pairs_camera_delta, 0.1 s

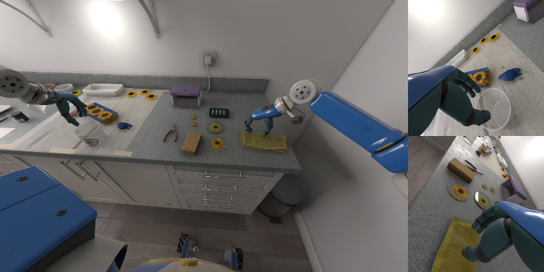R 225 -16 580, 7 73 68, -86 -31 41, 41, tips 15 19 124, 21 75 125, 4 75 125. L -487 -70 531, 0 71 71, 17 70 -70, 42, tips 15 -18 124, 21 -75 125, 4 -75 125. Base. Head 12 45. Camera 461, 0 -70 -71

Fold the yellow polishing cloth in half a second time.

R: position x=-18 y=-5 z=+4 rotation rx=-0.3 ry=-5.6 rz=-6.5 grip=+1 thumb thumb_x=+0 thumb_y=+0 thumb_z=+0 index index_x=+0 index_y=+1 index_z=+0 middle middle_x=+0 middle_y=-1 middle_z=+0 | L: position x=+0 y=+0 z=+0 grip=+1 thumb thumb_x=+0 thumb_y=+0 thumb_z=+0 index index_x=+0 index_y=+0 index_z=+0 middle middle_x=+0 middle_y=-1 middle_z=+1 | base forward=+0 left=+0 turn_left=+0.0
